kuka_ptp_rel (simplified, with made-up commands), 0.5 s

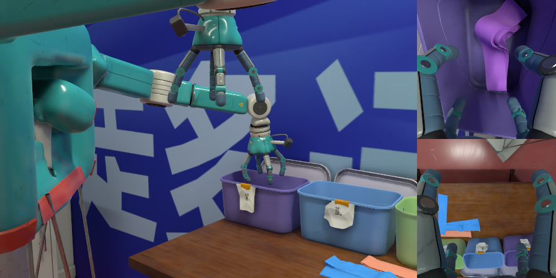R joints 102 15 -60 87 100 -103 5, 347 68 409, 0 0 -100, 0 100 0, 126, tips 0 -73 123, 72 0 123, 0 72 123, -72 0 123. L joints 50 64 -50 53 -103 72 -88, 535 588 145, 14 8 -99, 9 -99 -7, 89, tips 0 51 123, 51 0 123, 0 -51 123, -51 0 123. Torso joints 493. Camera 292 -614 443, 6 99 -15, 100 -6 0

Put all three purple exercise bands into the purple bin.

R: PTP_REL {A1 0.05, A2 -0.01, A3 0.02, A4 -0.08, A5 0.03, A6 -0.04, A7 -0.05}
L: PTP_REL {A1 1.13, A2 10.27, A3 3.89, A4 18.87, A5 2.28, A6 9.73, A7 10.15}
